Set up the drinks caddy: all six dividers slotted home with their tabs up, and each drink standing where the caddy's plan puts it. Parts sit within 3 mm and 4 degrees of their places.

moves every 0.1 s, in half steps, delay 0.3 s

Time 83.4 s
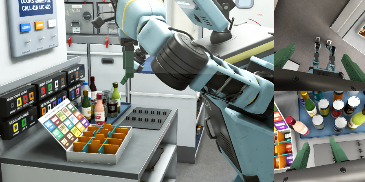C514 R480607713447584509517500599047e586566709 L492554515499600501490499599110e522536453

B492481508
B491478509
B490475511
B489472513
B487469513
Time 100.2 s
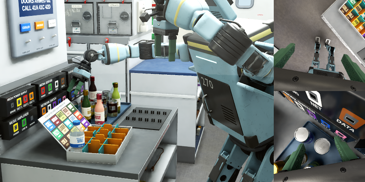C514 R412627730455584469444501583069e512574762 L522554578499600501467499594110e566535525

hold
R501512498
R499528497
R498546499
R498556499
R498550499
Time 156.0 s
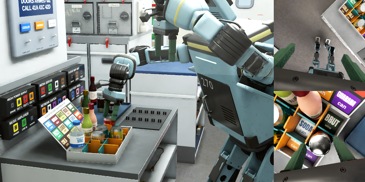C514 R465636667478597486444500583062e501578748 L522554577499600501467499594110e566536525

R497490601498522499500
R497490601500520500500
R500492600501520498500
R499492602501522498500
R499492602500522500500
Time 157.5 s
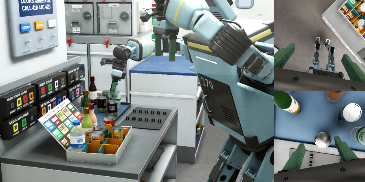C514 R464628738474597497492501600068e541567782 L522554578499600501467499594110e566536525

R500500500
R500502500
R498512499
R498526499
R497544501499500497500
R499556502
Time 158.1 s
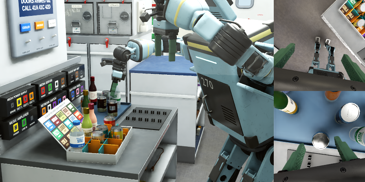C514 R464629738474596498493500600068e541567782 L522554578499600501467499594110e566536525

R499550502
R500532500
R501516498
hold
R500500500
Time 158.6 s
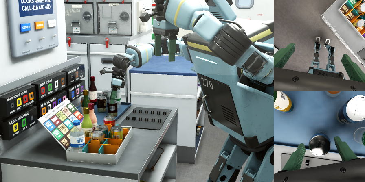C514 R463640739475597498493501600068e539568782 L522554578499600501467499594110e566536525

R499500502500500500495
hold
R500500500500500500495
hold
R500500500500500500495
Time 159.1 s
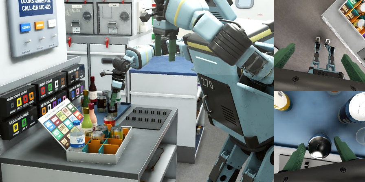C514 R463642739475597498493501600063e539568781 L522554578499600501467499594110e566536525

hold
R500500500500500500495
hold
hold
hold
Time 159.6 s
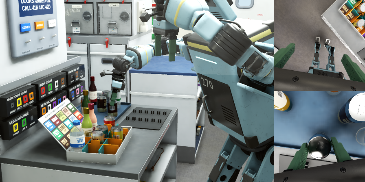C514 R463642739475597498493501600052e539568781 L522554578499600501467499594110e566536525

R500484500500500500495
R500464500
R501438498
R502416492
R502408474500498500500
R502410452500494500500
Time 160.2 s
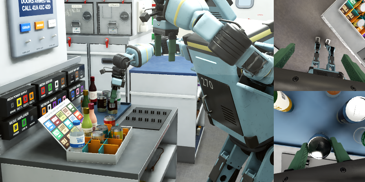C514 R463634738475597498493501600052e540567782 L522554578499600501467499594110e566536525

R501434425500492500500
R502458405500490500500
R503480394500488500500e433506464
R503492390500488500500e431500459
R503496390499488502500e430500452
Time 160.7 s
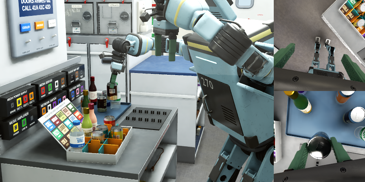C514 R464615725475597496488501599052e536567780 L522554578499600501467499594110e566536525

R505500391500488500500
R505500391500488500500
R503498390500488500500
R502498392500488500500
R503498390499488502500e439500421
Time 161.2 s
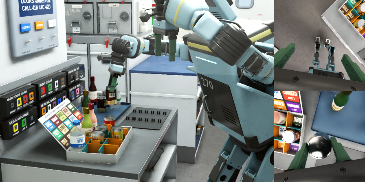C514 R465613695476597494477500597052e517568768 L522554578499600500467499594110e566536525

R505498391499488502500e445496417
R505496391498488499500
R503496390498488499500
R504498393500488500500
R503498390499488502500
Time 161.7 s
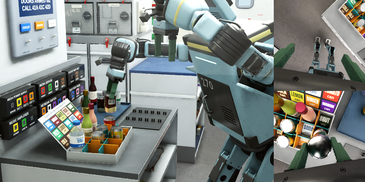C514 R466613661477597491465501594052e496569741 L522553578499600500467499594110e566536525

R503496390499488502500
R506496389500488500500e483492398
R505496391500488500500e490490399
R503498390499488502500e497492398
R504502393497488501500
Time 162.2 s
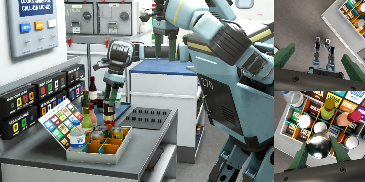C514 R467613633478597488455500589052e489570718 L522554578499600500467499594110e566536525

R503504399497488501500
R503514412500490500500
R502524445500494500500
R502528479
R499518497
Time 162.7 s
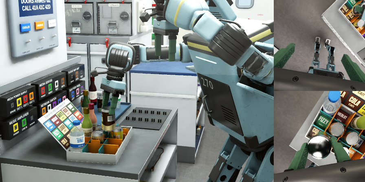C514 R469614602479597486445501583052e490569686 L522554578499600501467499594110e566536525

R499506502
R499500502
hold
R500502500
R500518500
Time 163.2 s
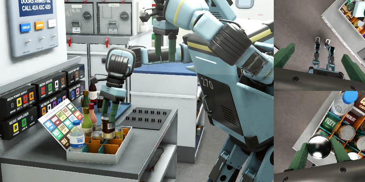C514 R469618599479597485444501583052e491571683 L522554578499600501467499594110e566536525

R503536499
R503548499
R501554498
R500558500
R500556500
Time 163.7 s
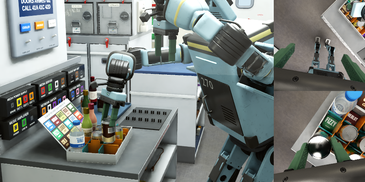C514 R469625599479597485444501583052e491574683 L522554578499600501467499594110e566536525

R500550500
R502540501
R500526500
R500516500
hold
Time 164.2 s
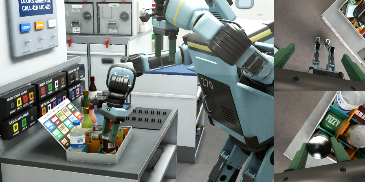C514 R469640599479597485444501583052e492582683 L522554578499600501467499594110e566536525

hold
R502502501500500500510
hold
R500502500
hold
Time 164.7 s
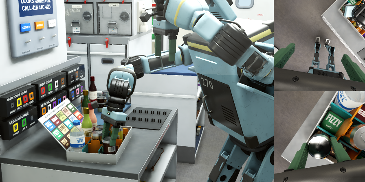C514 R469642599479597485444501583056e492583683 L522554578499600501467499594110e566536525

R500498500
R500484500
R499466502
R500444513
R500432531501502498500
R498446566500506500500
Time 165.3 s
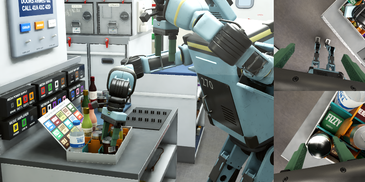C514 R469640599479597485444501583062e492581683 L522554578499600501467499594110e566536525

R499472596500508500495
R498486608500510500500
R497488610500510500495
R499490611501510498500e505488603
R500490609503510499495
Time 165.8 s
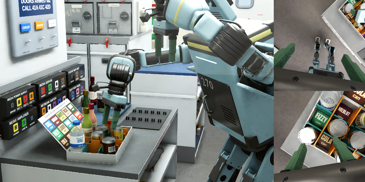C514 R469627615479597486448501585057e489576702 L522554578499600501467499594110e566536525

R500488609503508499500
R499490611501508498500
R497490610500510500500
R499488606500510500500
R500488609501510498500
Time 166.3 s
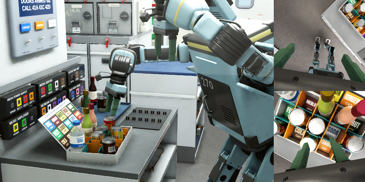C514 R469624646478597488456500590048e493574731 L522554578499600501467499594110e566536525

R499488606501510498500e552484588
R499488606500510500500
R498488608502508501500
R498488608502508501500
R499488606500510500500
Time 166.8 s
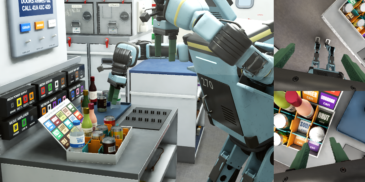C514 R468620676477597490464501593048e506571757 L522554578499600501467499594110e566536525

R500488609501510498500
R500488609501510498500
R498488608500510500500
R497488606500510500500
R498488608500510500500
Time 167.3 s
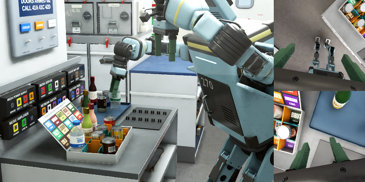C514 R468617706476597493473500596048e527568775 L522554578499600501467499594110e566536525

R499488606500508500500
R498488608502508501500
R498488608502510501500e551498519
R499488606500510500500
R499488606500510500500
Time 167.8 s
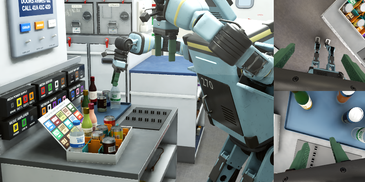C514 R467613736475597495481501598048e545565784 L522554578499600501467499594110e566536525

R499490602501510498500
R498492590500508500500
R498502564
R498512535502502501500
R500512513
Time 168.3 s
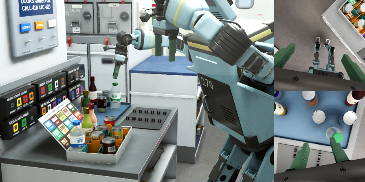C514 R466610763475597497490501599048e554565786 L522554578499600501467499594110e566536525

R501504503500502500500
R500500500
hold
R498502499
R498512499
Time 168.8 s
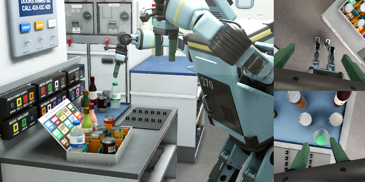C514 R466612773475597498492500600048e556564787 L522554578499600501467499594110e566536525

R499524502
R498540504
R496550503
R497546501e500506500
R500532500e500508500
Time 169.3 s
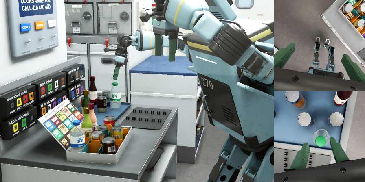C514 R466617773475597498493500600048e556564787 L522554578499600501467499594110e566536525

R500514500
hold
hold
R500500500500500500495
hold
